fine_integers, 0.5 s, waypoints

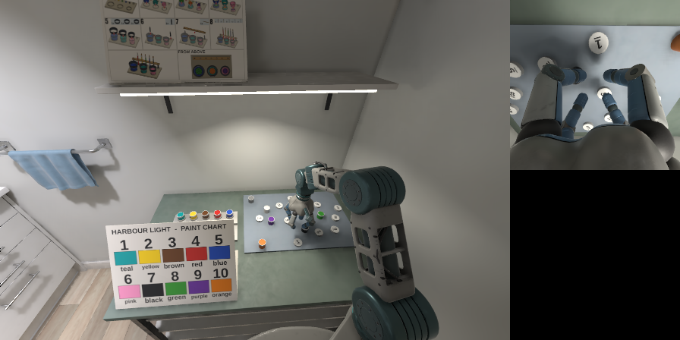R 564 -44 880, 1 0 -100, 67 74 0, 47, tips 0 -33 157, 33 0 157, 0 33 158, -33 0 157. Base. Camera 27 161 1566, 81 -1 -59, -2 -100 0
56393,-4393,88014,11216,29299,54,4731,0,-3313,15733,3286,0,15741,0,3318,15768,-3272,0,15746,0,0,0

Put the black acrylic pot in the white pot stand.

56511,-8718,86674,11235,29287,-7,4783,0,-3319,15737,3355,0,15731,0,3379,15775,-3368,0,15750,-5,1,3
